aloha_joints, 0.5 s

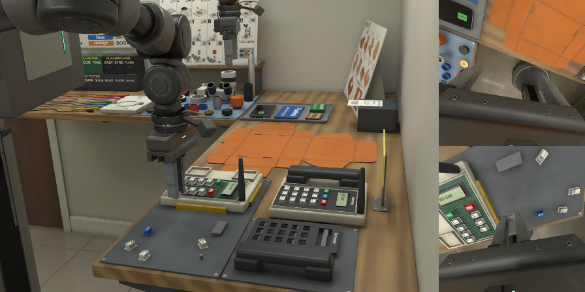R joints 102 29 -115 117 -68 1 10, 460 -204 870, 0 0 -100, -25 -97 0, 15. L joints -46 135 44 106 -71 25 143, 494 396 1029, 0 0 -100, 0 -100 0, 110. Torso joints 699. Base. Camera 691 -1047 1240, -16 94 -31, 99 15 -5
[-0.803, 2.349, 0.776, 1.852, -1.239, 0.435, 2.493, 1.00, 1.774, 0.500, -2.004, 2.037, -1.193, 0.010, 0.179, 0.14, 0.699, 0.000, 0.000, 0.000]

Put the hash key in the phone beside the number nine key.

[-0.804, 2.351, 0.777, 1.852, -1.238, 0.435, 2.495, 1.00, 1.726, 0.278, -1.971, 2.032, -1.189, -0.023, 0.305, 0.11, 0.699, 0.000, 0.000, 0.000]
